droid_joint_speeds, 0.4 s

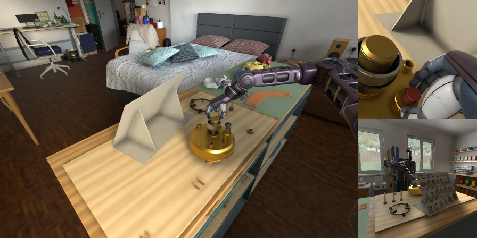R joints 51 97 -61 102 100 -42 4, 421 -437 134, -1 17 -99, 100 1 -1, 27, tips 13 19 105, 20 59 105, 5 59 105, -8 34 55, -18 33 50. Torso joints 683. Base. Camera 418 204 573, 20 -79 -58, -97 -24 -1

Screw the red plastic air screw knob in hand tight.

[0.22, -0.56, 0.18, -0.99, 0.77, -1.30, -2.22, 0.66, 0.000, 0.000, 0.000, 0.000, 0.000, 0.000, 0.000, 0.000, 0.000, 0.000, 0.000, 0.000, 0.000, 0.000, 0.000, 0.000, 0.000, 0.000, 0.000]
